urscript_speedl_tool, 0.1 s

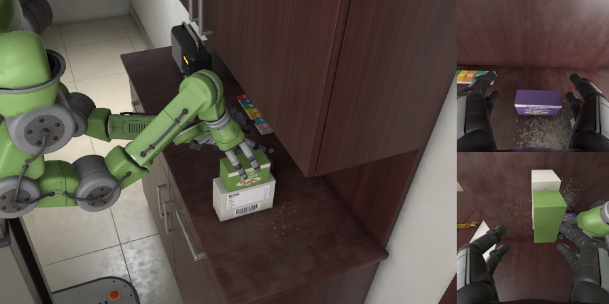R 58 830 904, 39 91 16, -37 0 93, 84, tips 18 -50 146, 18 51 147, -18 51 146, -18 -51 147. L 115 942 1102, 84 42 34, 37 0 -93, 122, tips 18 69 147, 18 -69 147, -18 -69 147, -18 69 146. Camera 1942, 2 67 74, 100 -3 0

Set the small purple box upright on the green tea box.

speedl(in_tool([0.002, -0.194, -0.019, 0.00, 0.00, 0.00]), a=5) # right
rq_move(86) # right
set_thumb([0.000, 0.000, 0.000]) # right
set_index([0.000, 0.000, 0.000]) # right
set_middle([0.000, 0.000, 0.000]) # right
set_ring([0.000, 0.000, 0.000]) # right
speedl(in_tool([-0.089, 0.038, 0.043, 0.00, 0.00, 0.00]), a=5) # left
rq_move(8) # left
set_thumb([0.000, 0.000, 0.000]) # left
set_index([0.000, 0.000, 0.000]) # left
set_middle([0.000, 0.000, 0.000]) # left
set_ring([0.000, 0.000, 0.000]) # left
